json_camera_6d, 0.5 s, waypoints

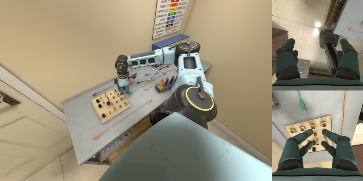R -93 6 640, -9 68 73, 41 69 -59, 21, tips 19 -18 131, 19 18 131, -19 18 131, -19 -18 131. L -433 249 170, 0 65 76, 62 -60 51, 112, tips 19 66 131, 19 -66 131, -19 -66 131, -19 66 131. Base. Head -52 50. Camera 619, 0 -65 -76
{"right": {"position": [-0.093, 0.006, 0.640], "rotation": [0.907, -0.249, 0.340, 0.413, 0.690, -0.595], "gripper": 0.021, "thumb": [0.019, -0.018, 0.131], "index": [0.019, 0.018, 0.131], "middle": [-0.019, 0.018, 0.131], "ring": [-0.019, -0.018, 0.131]}, "left": {"position": [-0.433, 0.249, 0.170], "rotation": [-0.785, -0.472, 0.402, 0.620, -0.597, 0.510], "gripper": 0.112, "thumb": [0.019, 0.066, 0.131], "index": [0.019, -0.066, 0.131], "middle": [-0.019, -0.066, 0.131], "ring": [-0.019, 0.066, 0.131]}, "base": [0.000, 0.000, 0.000], "head": [-0.901, 0.864]}

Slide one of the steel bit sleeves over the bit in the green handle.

{"right": {"position": [-0.193, 0.070, 0.650], "rotation": [0.913, -0.232, 0.335, 0.396, 0.698, -0.597], "gripper": 0.020, "thumb": [0.019, -0.018, 0.131], "index": [0.019, 0.018, 0.131], "middle": [-0.019, 0.018, 0.131], "ring": [-0.019, -0.018, 0.131]}, "left": {"position": [-0.433, 0.249, 0.170], "rotation": [-0.785, -0.472, 0.402, 0.620, -0.598, 0.508], "gripper": 0.112, "thumb": [0.019, 0.066, 0.131], "index": [0.019, -0.066, 0.131], "middle": [-0.019, -0.066, 0.131], "ring": [-0.019, 0.066, 0.131]}, "base": [0.000, 0.000, 0.000], "head": [-0.899, 0.865]}
